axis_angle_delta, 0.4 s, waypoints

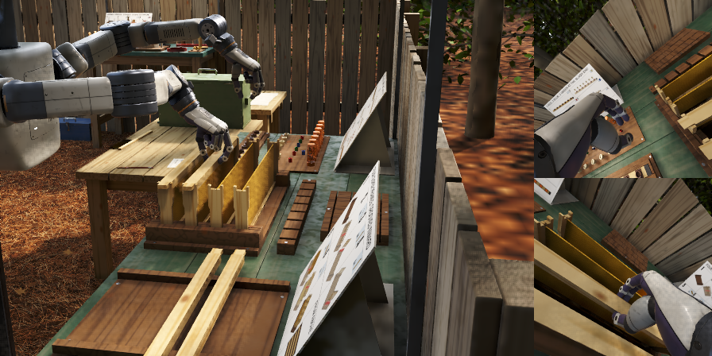R 521 126 137, 1 -1 -100, 100 -10 1, 23, tips 16 27 124, 24 65 125, 7 65 125, -10 43 56, -21 39 53. L 574 454 244, 0 1 -100, -99 10 0, 21, tips 15 -29 125, 24 -65 125, 7 -65 125, -10 -40 65, -21 -39 60. Base. Camera 779 -1493 603, -7 95 -30, 100 7 0

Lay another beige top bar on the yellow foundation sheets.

right position: 0.0 -0.2 1.2; gripper: 3.5; thumb: -0.1 -0.6 0.0; index: 0.0 0.7 0.0; middle: 0.0 0.7 0.0; ring: 0.0 -0.2 0.4; little: 0.0 0.0 0.3
left position: 0.0 0.1 -0.1; gripper: 2.1; thumb: 0.0 0.0 0.0; index: 0.0 0.0 0.0; ring: 0.0 0.0 -0.1; little: 0.1 0.0 -0.1
base: 0.1 0.0 0.0
